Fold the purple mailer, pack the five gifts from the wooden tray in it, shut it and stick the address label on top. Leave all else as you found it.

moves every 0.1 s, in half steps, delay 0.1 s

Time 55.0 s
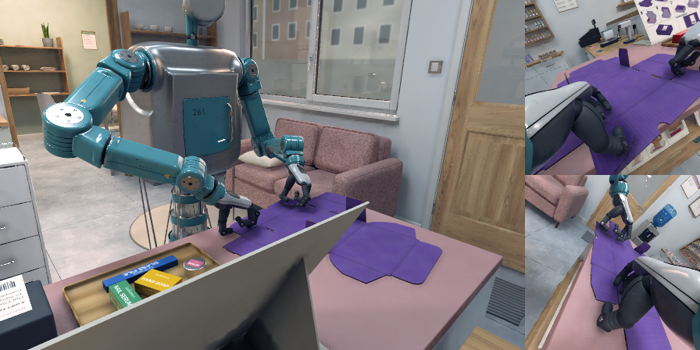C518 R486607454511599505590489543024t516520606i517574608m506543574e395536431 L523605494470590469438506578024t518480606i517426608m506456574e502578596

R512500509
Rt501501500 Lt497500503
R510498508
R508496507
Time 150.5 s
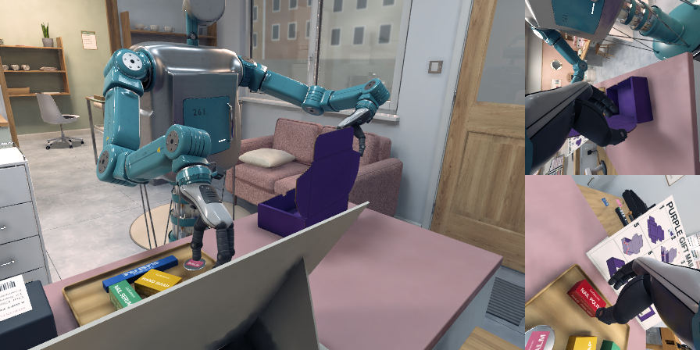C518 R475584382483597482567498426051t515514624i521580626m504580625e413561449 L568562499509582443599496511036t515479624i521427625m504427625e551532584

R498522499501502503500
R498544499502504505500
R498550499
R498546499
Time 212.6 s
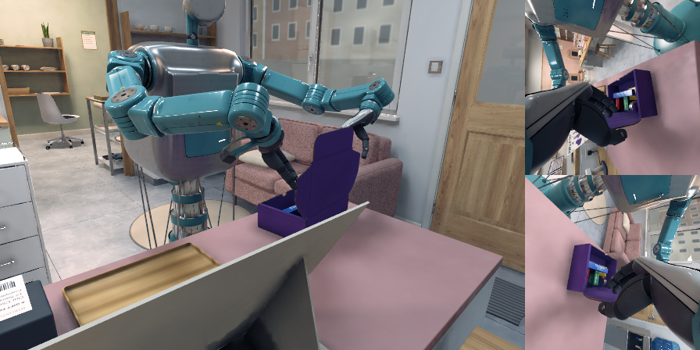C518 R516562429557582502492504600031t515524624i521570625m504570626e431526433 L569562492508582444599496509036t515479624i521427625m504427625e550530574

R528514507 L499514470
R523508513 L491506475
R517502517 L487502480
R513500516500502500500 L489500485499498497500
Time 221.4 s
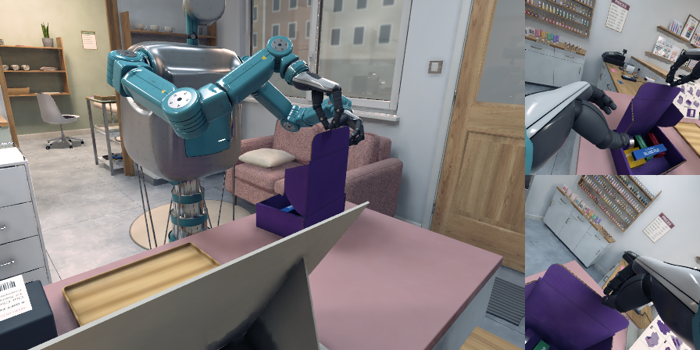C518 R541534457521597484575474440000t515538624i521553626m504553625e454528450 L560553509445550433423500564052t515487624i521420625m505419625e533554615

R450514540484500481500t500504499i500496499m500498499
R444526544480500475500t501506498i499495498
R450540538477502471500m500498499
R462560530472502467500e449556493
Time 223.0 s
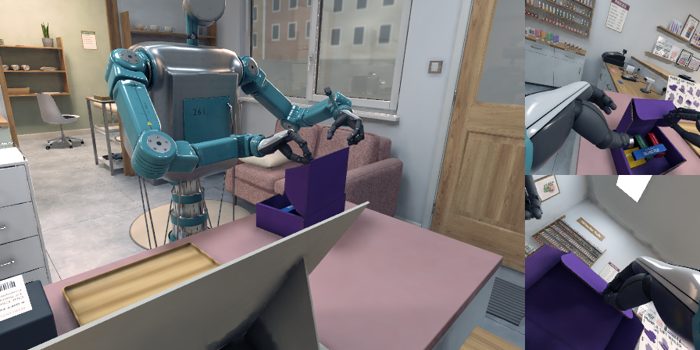C518 R529559467568550446539414468000t514542624i521551625m504551625e432554450 L560553509445550433423500564052t515487624i521420625m505419625e533554615

R474496496546494525500t501471502i501527502m500529502 L507508492493498508500
R464494499552492527500t501464501i501536500m500532501e472484472 L510510491490498509500
R457494494554492528500t500471500i500528499m501524499e468478466 L512512492490500509500
R453492477554492528500m501520497e458472460 L513514490490500509500
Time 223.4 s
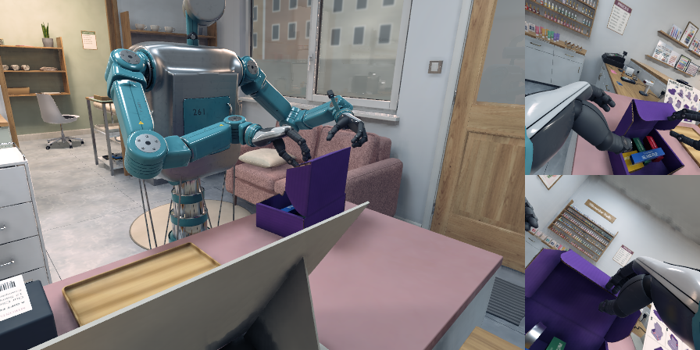C518 R524559467561572467552432448041t515519626i522574627m504575627e428552446 L562554507443544431423499563069t515495624i521411625m505411625e532556614

R453492462554492528500t500494499m501514497e447466455 L513514488493498508500
R457490451554492528500m500510498 L516514487493498508500
R463490442553492529500m499504499 L519516486491500507500
R464492438555492530500m499500500 L519518484490500509500
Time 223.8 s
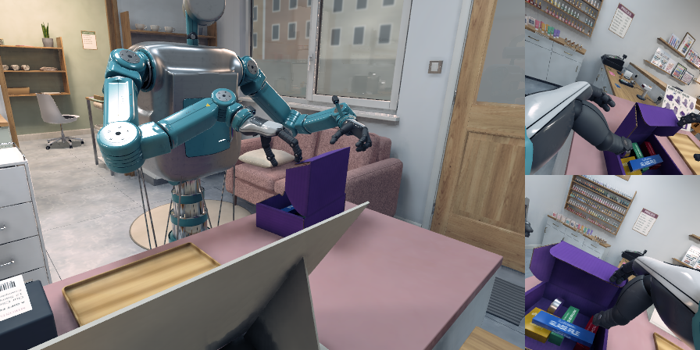C518 R513558462545589502566468432073t515505624i522589625m505596623e418545437 L565556505441535428422499563070t515496624i521411625m505410625e530559610

R466492439555492528500m499498501 L520518482492498510500
R466490439554494528500m499494502 L519520484493498508500
R469492438554494528500m499494502 L519520484491498507500
R479498434554492528500m499495501 L521518485490500509500
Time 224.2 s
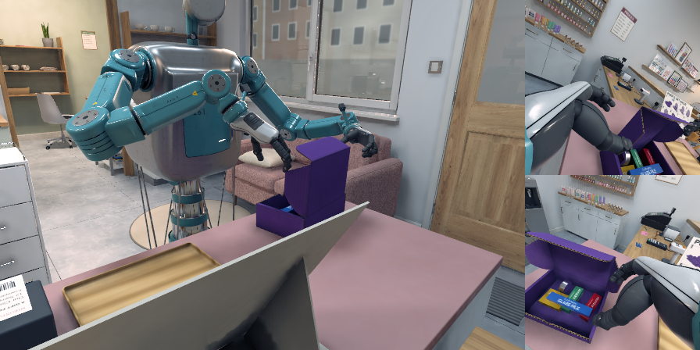C518 R504556449522587544572516433072t515504624i522589625m504593625e407535430 L569560501439525425422498563070t515496624i521411625m505410625e529562601

R489506435551494514500m500497500 L519516486492500510500
R502512441542500482500 L512516485493498508500
R512520447530508456500 L508514486493498506500
R522526451525514448500 L501512486494500504500
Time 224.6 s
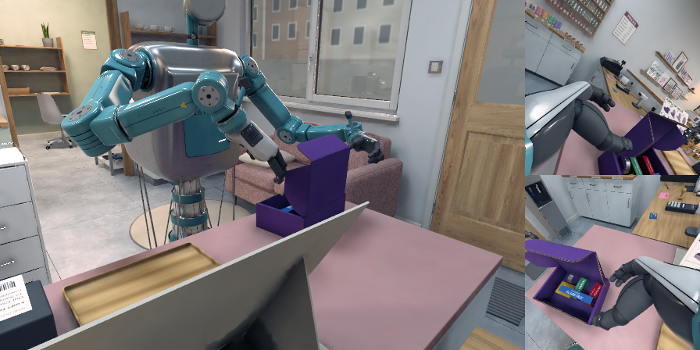C518 R502556438517569570574538444070t515504624i522589625m504589625e407536430 L573563498438517424422497563070t515496624i521411625m505410625e529563596

R530530456525514448500 L499510487497500503500
R534530462525514448500 L497510486
R532530468525514448500 L493508486
R530528473525514448500 L490506487
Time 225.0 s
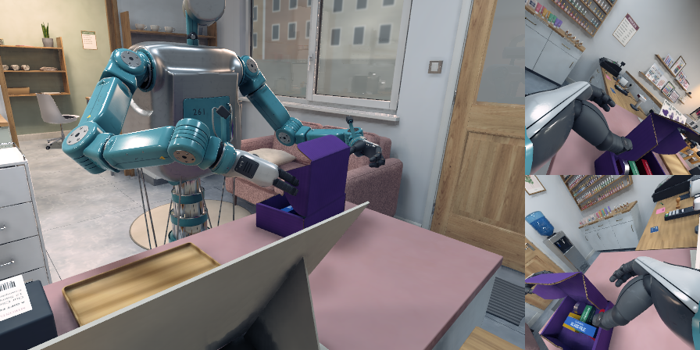C518 R510561427549538578580516442070t515504624i522589625m504589625e405552440 L572566495438514423422497563070t515496624i521411625m505410625e528564592

R531528486520512454500 L492506488
R534528511510508474500 L495506491
R532522523 L496504494
R518510516
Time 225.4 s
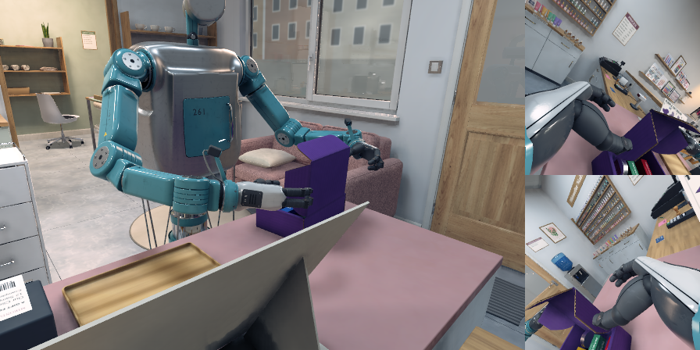C518 R518566427561514578578503438070t515504624i522589625m504589625e413560449 L571567492438514423422497563070t515496624i521411625m505410625e527565591

R507502505500500500500
L498500499
hold
R502498505501500503500t500505500i500496500m500495500 L496500494t500495500i500505500m500505500
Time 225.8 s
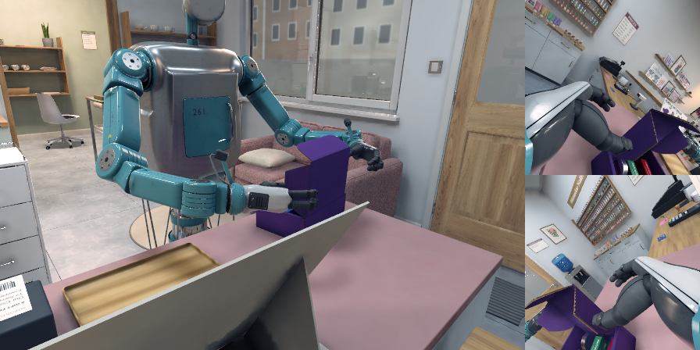C518 R519567428561514578578503438070t515504624i522589625m504589625e413560449 L570567492438514423422497563070t515496624i521411625m505410625e527565591

R507498514503502503500t500510500i500490500m500490500 L488498482503500503500t500489500i500511500m500510500
R514500525505502504500t500512500i500488500m500488500 L477498471504500506500t500487500i500513500m500512500
R518500535503500503500t500512500i500488500m500488500 L467498470t500488500i500512500m500512500
R521500545t500510500i500488500m500488500e496504505 L461498469t500490500i500512500m500512500
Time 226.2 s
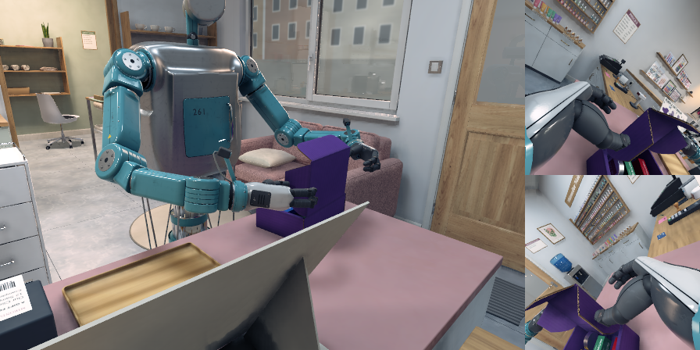C518 R521567431562513577578505437053t515512624i521580626m504580625e413561449 L568567489437514423422494563051t515486624i521421625m505419625e526565590

R524500548t500509500i500487500m500488500e498506506 L459500469t500491500i500512500m500512500
R523500546t500509500i500487500m500488500e503508510 L459500467t500491500i500512500m500512500
R522500541t500510500i500494500m500493500 L463500468t500490500i500505500m500510500
R522500537t500510500i500494500m500495500 L468500472t500491500i500505500m500505500
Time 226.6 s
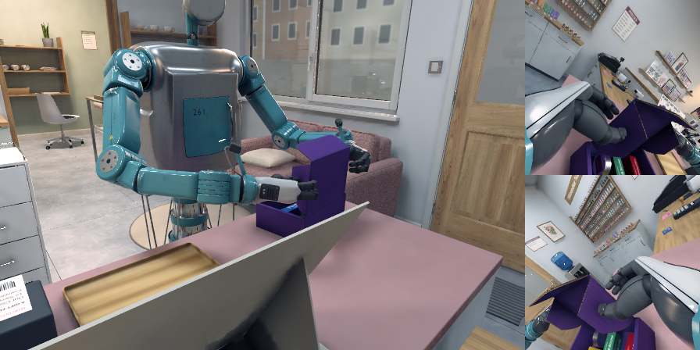C518 R525567440562514578578506437026t515524624i522565626m504565625e413562451 L559567482437514423422494562025t515475624i521436625m505434625e524567589

R517498533t501504499i499495498m500498499 L473500476t501498499i500503499m500501499
R514498529t501500499 L474500479t501499499i500505499m500502499
R508500523t501504498i499493498m501493498 L478500485t501495498i500507498m500506498
R506500517t501507498 L484500492t501492499
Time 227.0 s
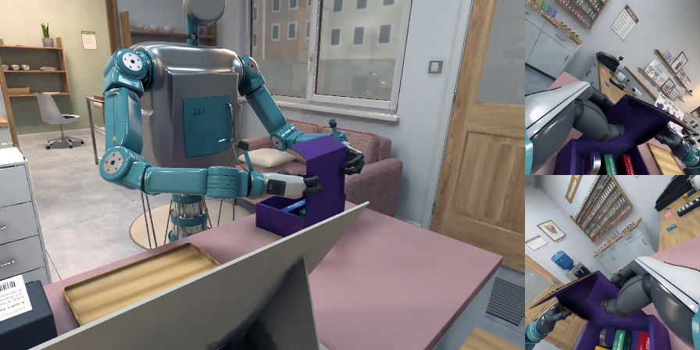C518 R529566447562514578578506437015t515530624i521558624m504561625e414564453 L553566477437514423422494562015t514469624i521441625m505438625e521569587

R506500511t501508498 L490500492t501492498i499505499
R508500507t501507499i500496500m500498500 L495500491t501493498i499504499m500503499
R509500504i500496499m500498500 L499500491t501494498i499504499m500503499
R509500504t501506499i500495499 L500500489t501493498i500505498
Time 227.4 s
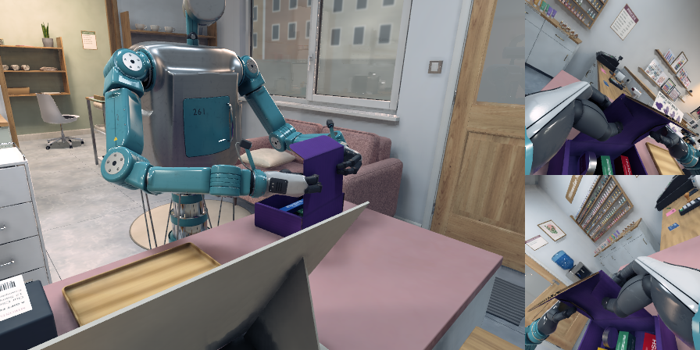C518 R530566449562513577578506437005t515535623i520554625m505557624e415564453 L552566475438514423422494562005t515464623i521445624m505442624e521569586

R511500504t501508498i500493498m500496499 L498500488i500506498m500504499
R511500504t501509498m500496499 L498502488t501491497i500506498
R509500504t502511497i500492497m500495499 L497502490t502490497i500507498
R509502504t502512497i499491497 L497502490t502489497m500503499
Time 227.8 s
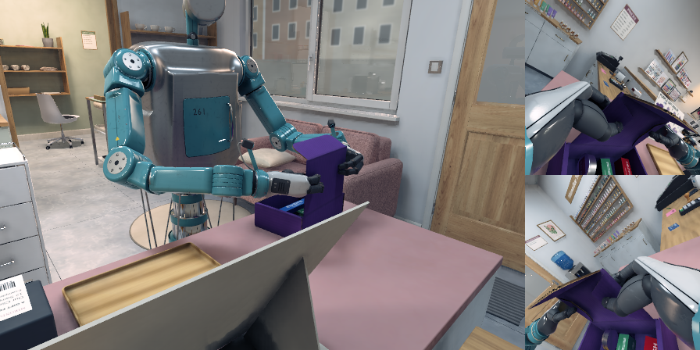C518 R532566448562514577577506437004t515535623i521554625m505555624e416563453 L553566474438514423422494562004t515464623i521445624m504444624e522568585

R509500504t501510497i499493497m500497499 L497502490t501488496i499508497m500504499
R509500504t501506498i500496498m500499499 L498500488t501486496i499509497
R509502504t500503499i500497499m500499500 L498500488t501486495i499510496m500505498
R509502506t500501500i500498500m499500500 L497502490t501488496i500508497m500503499
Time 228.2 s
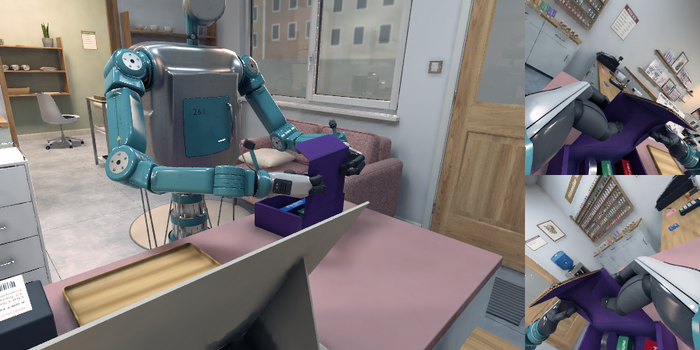C518 R532566447562514577577506437004t515535623i521554625m504555624e417563453 L554566474438514423422494562004t515464623i521445624m504444624e522568583

R508500507t500501500i500499500 Lt500492498i500506498m500502500
Rt500500501 Lt500495499i500504499m500501500
Ri500499500m500501500 Lt500498500i500503499m500501500
Rt500501500 Lt499499500i500502500m500500499
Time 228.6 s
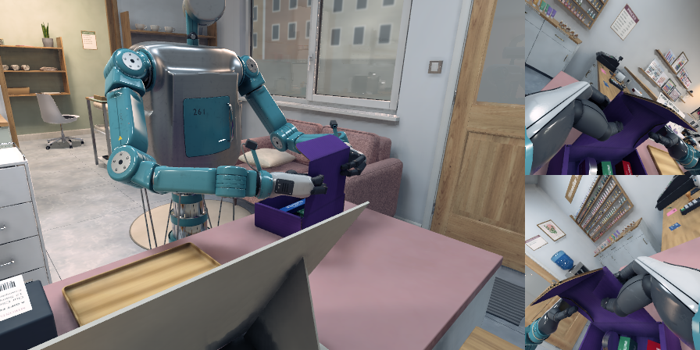C518 R533566448562514578578506437007t515532624i521554625m503555625e418563453 L554566473438514423422494562005t515464623i521445625m504444625e522568583

Rt500501500 Lt499500500i500501500m500499500
R496500499499502502500i500500499 Lm500500501
R488500497501504503500t501500500m500499500 L496502500502504501500t500499500i500500499m500500501
R483500493t500499500i500501500m500501500 L498500506t501500500i500499500
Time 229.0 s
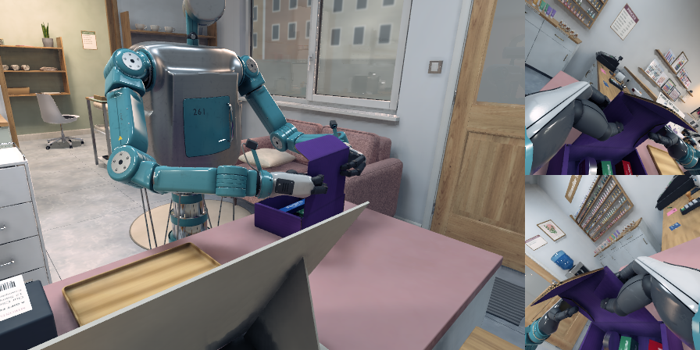C518 R533566448562514577577507437009t515531625i521554625m504556625e418563453 L554566473437514423422494562007t515466624i521445625m504443625e522568583

R483500489t500498500i500502500m500502500 L505500515t500501500i500498500m500499499
R480500486t500498500i500502500m500502500 L510500523t500502500i500498500m500498499
R475500482t500497500i500504500m500503500 L516500530t500503500i500497500m500497499
R469500475t501492499i500513500m500512500 L520500536t500510499i500488499m500489499
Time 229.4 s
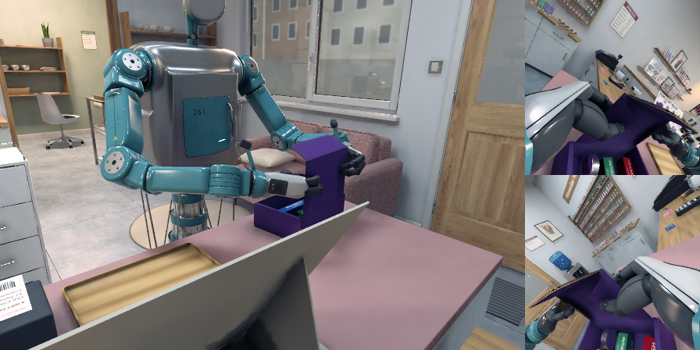C518 R529566445563514577577508436016t514527625i521558625m504559625e413563452 L554566476436514424423493564014t515469624i522441625m504440625e523568586

R466500472t501486499i500521499m500516499 L523500539499500502500t501517499i499481499m500484499
R465500469t501481498i500520499m501520499 L525500540t501521500i499477499m500478499
R466500467t500489500i500512500m500512500 L526500538t500511500i500488500m500488500
R478490474510500508500t500498500 L522490526507500509500t500503501i500497501m500496501
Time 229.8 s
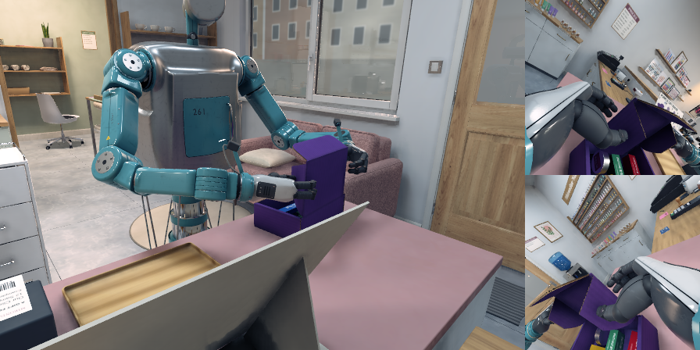C518 R522566440563514577576507436046t515514624i521576625m504575625e409563451 L559566483436513424423493564046t515484624i521423625m504423625e523567590

R493476486520500521500t500503501i500500501m500501501 L512476509517500522500
R502462494526500527500 L507462498522498530500t500498500
R507456494528502528500t500502500 L506456496524498533500
R507452494528502528500 L506452496522498532500t500499500e544460502
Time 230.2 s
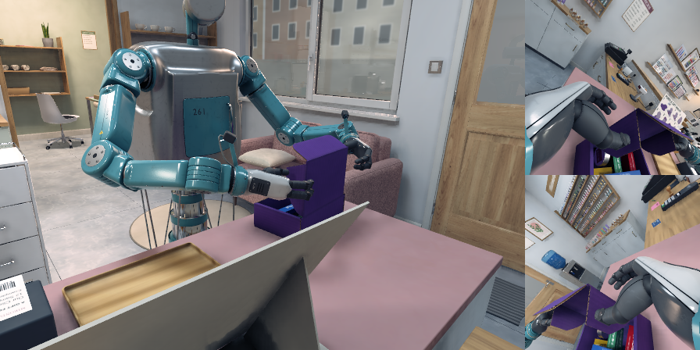C518 R520560436561512578574528438053t515512625i521580626m504581626e407555443 L562561486435512425426472561053t515487624i521420626m504419626e531561593

R506452496528502528500 L506454496522498532500
R504460495528502528500 L506460496524500533500
R504470495528500528500e517460474 L505468498524500533500
R501482496521500519500 L503482499516498524500
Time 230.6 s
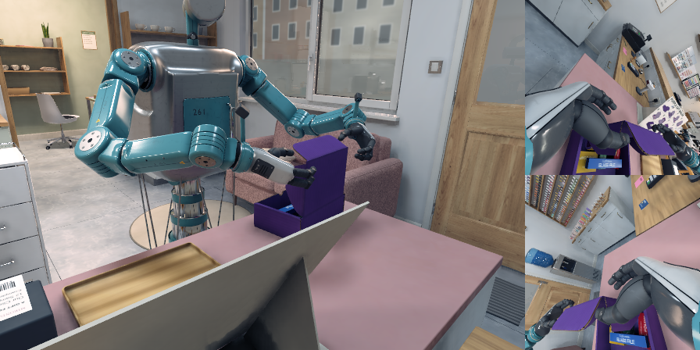C518 R521552435560509579565552445052t515513624i521580626m504581626e409548438 L563552486433508426434448554052t515487624i521420626m504419626e537555592

hold
R499500502501500503500
hold
hold
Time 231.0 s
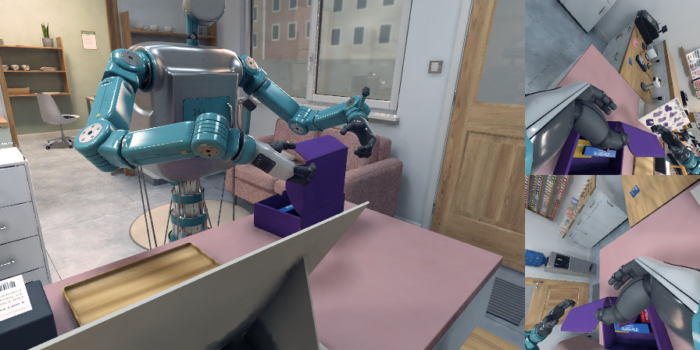C518 R521550435560507580560562450052t515513624i521580626m504581626e410545435 L563550486433507426439438550052t515487624i521420626m504419626e540552591

R503500514496500494500 L485502488496502494500
R508500529493502491500 L469502475493504491500
R518500537494502493500 L462500466494504493500
R530500540 L463498462
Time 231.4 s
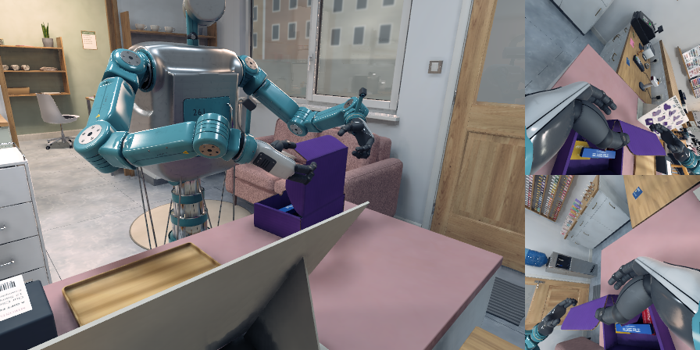C518 R522550438560507579562559448052t515513624i521580626m504581626e409546436 L560550483432507427438441552052t515487624i521420626m504419626e539554590

R533500537 L469500464
R525500529499500497500 L473502470
R508506524493500491500 L477506489493500491500
R490514520485500483500 L477512504486500481500
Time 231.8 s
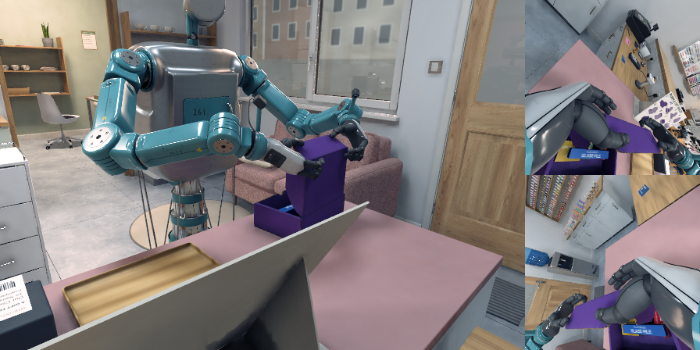C518 R528550446561507579563557447052t515513624i521580626m504581626e413548438 L553550476431507428438443553052t515487624i521420626m504419626e537555585

R482516519476500473500 L479518515477500471500
R477520521465498464500 L475520520470502460500
R467526528456498459500 L467526528466502450500
R458530535453498456500 L457532537464502445500t498500500
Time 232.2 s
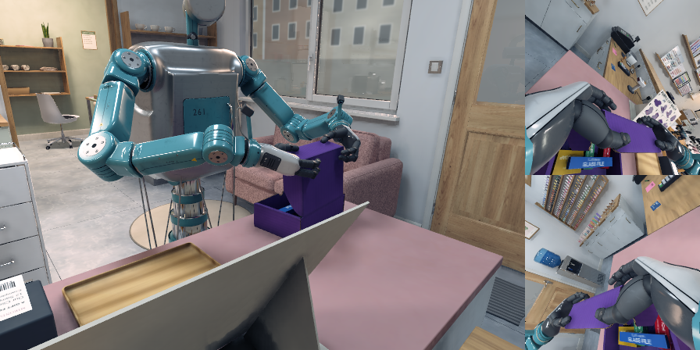C518 R525553450562510578572534439052t516513624i521580626m504581626e407554441 L548553478433510427429466561052t516487625i521420626m504419626e531561591

R454542540449498456500t499500500 L454542540464502443500
R457552539447500460500e463574595 L455554538468500440500
R464556531452502468500e477572603 L464558531476498447500t497500500
R473556524461504480500e484550580 L474554522486496458500
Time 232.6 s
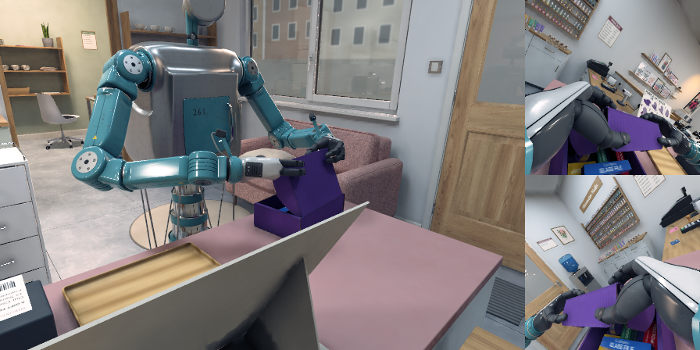C518 R516562458565519573576486436052t516513624i521580626m504581626e396566455 L539562486438519424425514564052t517487625i521420626m504419626e518570601

R481552516468506489500t498500500e488530558 L481550516492494465500
R486544514470506490500e491522550 L482546512495494468500
R489538513471506491500t497501500 L485540511497494471500t497500500
R489536511473506492500 L488536508496494473500t497500499
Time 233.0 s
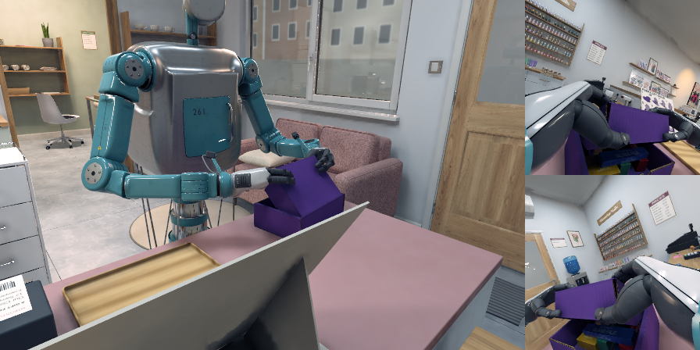C518 R511574462572530563569459441053t516512624i521580626m504581626e393575471 L534574490449530419431541559053t515487625i521420626m504419626e503576603

R492532510479506494500 L491532505496494477500t497499499
R493526508483506495500 L491528505498496484500m500502499
R493520506489504496500 L493522506497498490500t499498500
R494516504t499502500m500498500 L495516507500498496500t500497500
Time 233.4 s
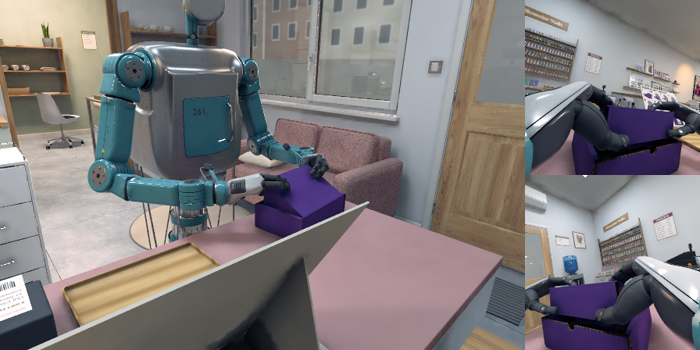C518 R509580463576535555565448445054t514512625i521580626m504582626e392577478 L532580491457535417435552555055t513488624i521420626m504418626e497578602

R497510503m500497499 L497510503m499504500
Rt500503500 Lt501496500i500502500m499502500
Lt502493499i500506499m499504499
Rm499496499 Lt502489499i500508499m500505499
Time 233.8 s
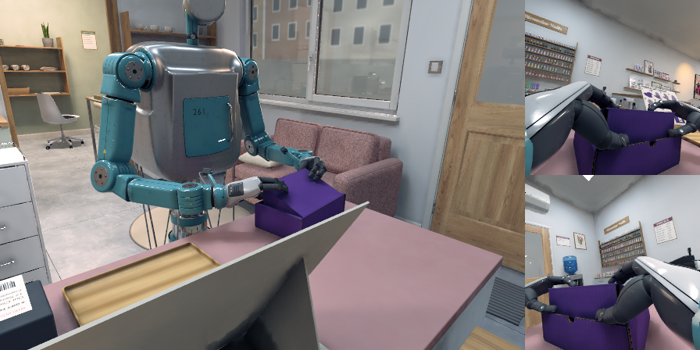C518 R508582464576535554564446445054t514512625i521580626m505582626e392578481 L532582492459536416436554554054t514487624i521420626m505417626e495579602

Rt501503499 L500502500t501492499i500504499m500504499
R500498500507498509500m499495499 L499500502507500509500t500497500i500499500m500503500
R500496500517498522500 L499496502517498522500t499500500i500497500m499502499
R497494503524498527500 L497494503524498527500t500501501m499502500e552478538
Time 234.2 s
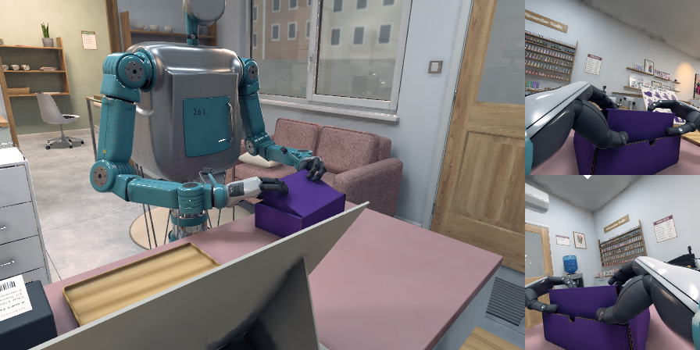C518 R508582464575536555566449445052t514514624i521580626m504582625e391578479 L531582492458536417435551556047t515484624i521426625m505417625e496578604

R493494506524498527500t501502500e477470439 L493494506524500527500i500498501
R493496506522500526500m500495500e488480461 L493494506521500528500t500501500i500498500m500502500
R493498506521500523500t501500501m500496500 L493496506518500524500t501501500i500497500m500504500
R493502506518500520500t500498501 L493500506517500522500m500504500
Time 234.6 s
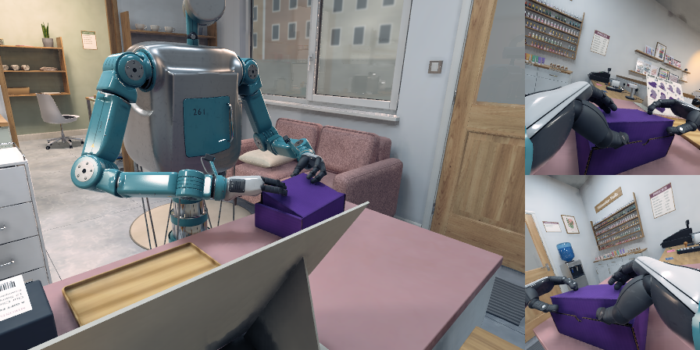C518 R507581465567541562574472439050t515515624i521580626m504580625e387572466 L530581493451541423427528562051t514485625i521422625m504416625e505574610

R494502504513500516500 L494502504513500516500m500504500
Rt500499500
Rm500499500
Lm499503499
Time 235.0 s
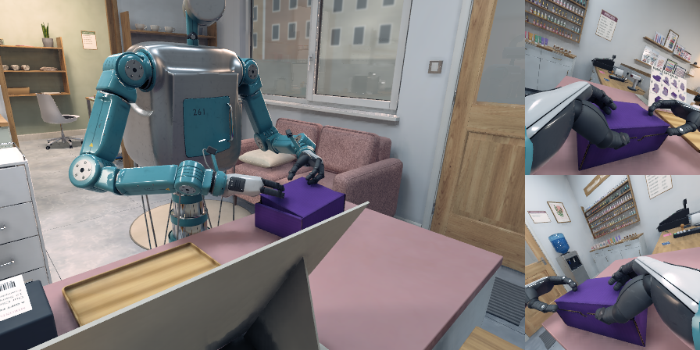C518 R506581466562542566576486437050t515513625i521580626m504578625e387571465 L529581494446542427424514564051t515486624i521420625m505419626e505574610

R499500502501500503500m500501500 L500500500501500503500
R497502503504500506500 L497502503504500506500
R497506503507500509500m500502500 L494504504508498507500
R497508503509500510500 L494508504511498511500
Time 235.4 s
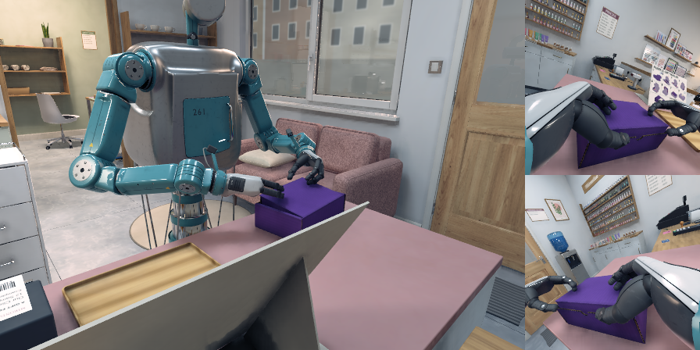C518 R505581467561542567577491436051t515513624i521580626m504579625e387572465 L528581495445542428423510564051t515486624i521420625m504421625e505575610

R497508503509500510500m500501500 L497510503511500511500m500501500
R497510503509500510500 L497510503509500510500
R497510501505500509500 L497512503506500507500
R497512501504500506500 L497512501504500506500
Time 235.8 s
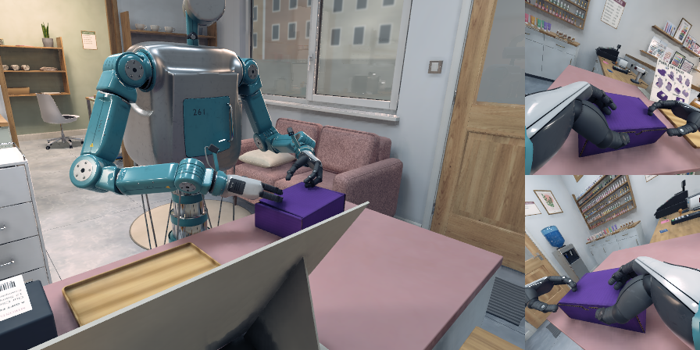C518 R504583467558542570577499436052t515513624i521580626m504580625e387572466 L527583495443542430423501564051t515486624i521420625m504420625e505575609

R497512501503500503500 L500512500m499500500
R499512502503500503500 L500512500503500503500
R500512500 L499512502503500503500m499500501
R500510500501500503500 L499512502
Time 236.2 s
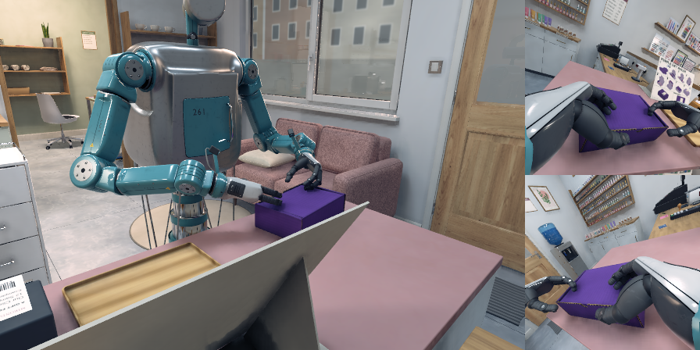C518 R504585467557542570577502436052t515513624i521580626m505580625e387572466 L527585495442542430423498564051t515486624i521420625m504421625e504575609

R499510502 Lm499500501
hold
Rm498501501 Lm498499501
R499504502t500503500i500497500m498498501 L498506499t500497500i500503500m498503500
R500480500t500509500i500491500m498492501 L498482499t500495500i500508500m498505500
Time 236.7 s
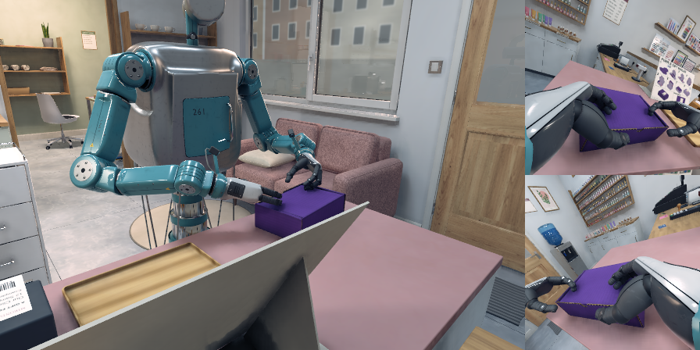C518 R504585467558542570577502436051t515514624i521579626m505580625e387572466 L527585496442542430423498563050t515486624i521421625m505421625e504575609

R496454499503500503500t500512500i500488500m499488500 L501456498504502500500t500495500i500505500m499505500
R478436485510506506500t500511500i500494500m500488500 L510442495501508492500t500495500i500505500m500505500
R455442467522510511500t500504500i500494500m500494500 L518448492500516483500t500496500i500504500m500505500
R432460449535516516500t500503500m500497500 L522462487502528473500t500496500
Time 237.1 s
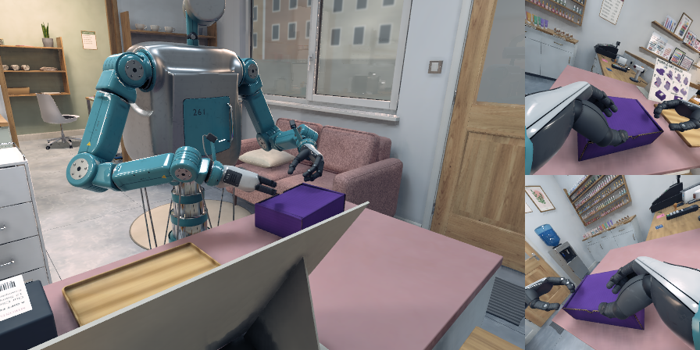C518 R501575465558540571575509434029t515525625i521570626m504568626e386571464 L528576495441545433425500567039t515480624i521427625m504426625e508574608

R417474439544520519500t501507498i500492498m500497499 L526476484503534465500m500501500
R408482434546522520500t500502500i500499500m500499500 L527484485503538460500t501484497i500509498m500505499
R406482433547524523500i500501500 L530488484503538460500t500497500i500502500m500501500
R406484433547524523500 L530490484503538460500t500502500i500498500
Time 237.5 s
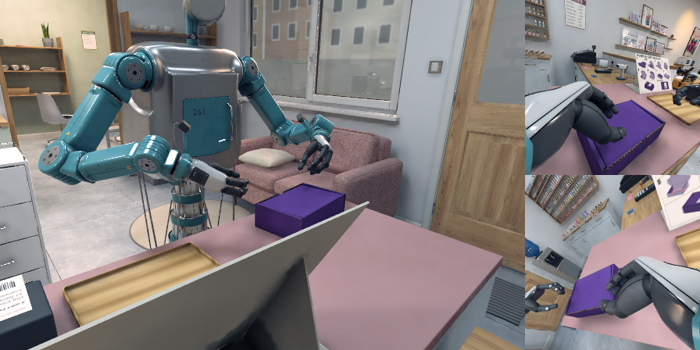C518 R480569450565525571558545432022t515528624i521565625m504566625e368560460 L535572492441565452451517585022t516470623i521435624m504432625e526565600

R406486433548522521500e438456499 L528490483503538460500i500495501
R404490432548522521500e447460505 L528490483503536460500
R404494432547524523500 L526490484503536460500
R404500432547524523500 L523492485504538458500
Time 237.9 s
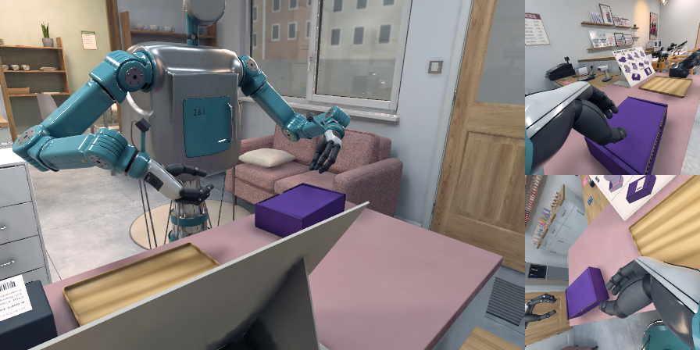C518 R463566437573514567539571442023t515528625i521566625m504566626e358553460 L541570490450580467478525594031t515476624i521430625m504430625e533560593

R404504432548522521500 L520492487504538458500
R404506432548522521500 L520492488503538460500
R405506435547524523500 L517494490503538460500
R410506439547524523500 L513494490503536460500
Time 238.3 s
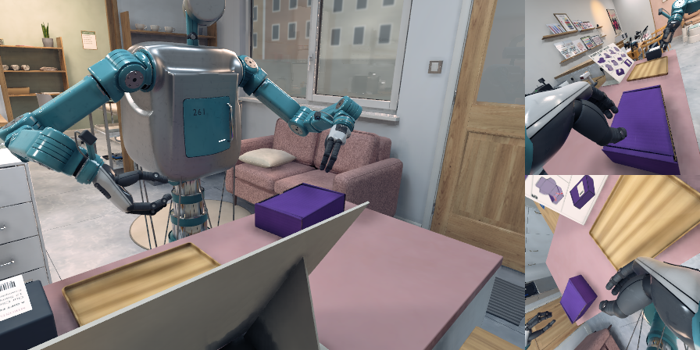C518 R443566422583505556517592466024t515528625i521566625m504566626e351545460 L546569488469593481514524596031t515477624i521430625m504430625e540552583

R421506445546522520500 L511494489503536460500
R438504456546522520500 L510496491503538460500
R458502470543522521500 L509498495504538458500
R477502487526514515500 L506498496504538458500
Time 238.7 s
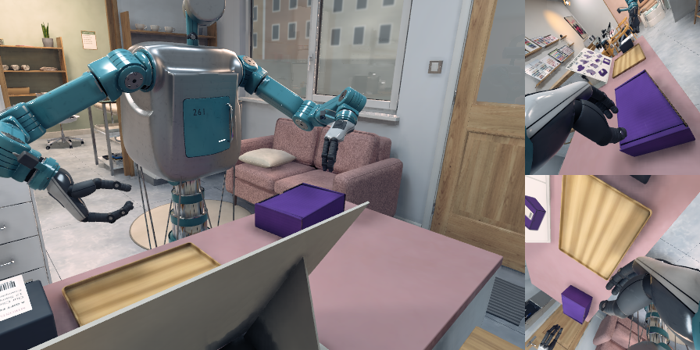C518 R427567411591502540496600502024t515528625i521566625m504566626e348537455 L549569486497599489549511586031t515477624i521430625m504430625e543544575

L503498497502534462500
R498502499502500501500 L501498498501522477500
hold
hold
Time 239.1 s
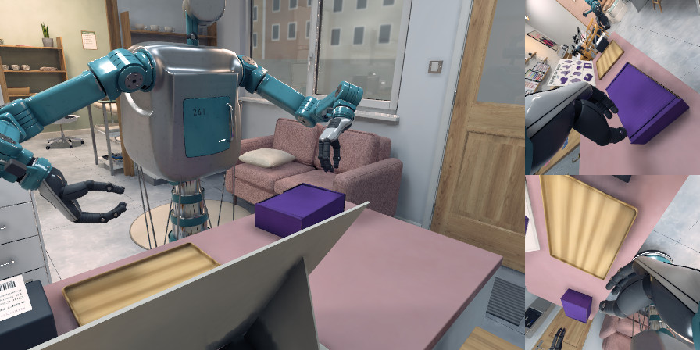C518 R426567410592503539494600507024t515528625i521566625m504566626e348536455 L550568485514598489564500577031t515477624i521430625m504430625e544541573

hold
B500497500
B499489500
B497478500
R497502497 B495467500
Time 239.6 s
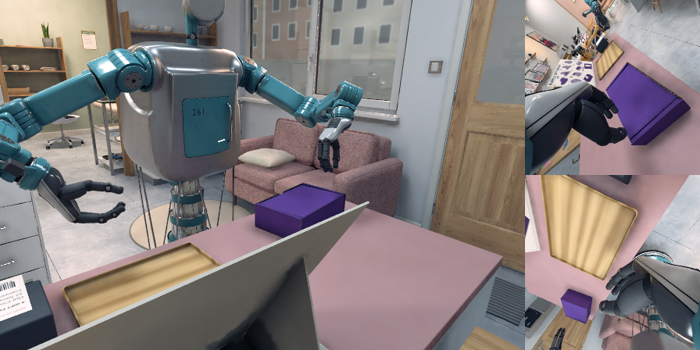C518 R425567409592503539494600506024t515528625i521566625m504566626e347536454 L549568484514598489564500577031t515477624i521430625m504430625e543541571

B494457500
B493449500
B492443500
B492440501
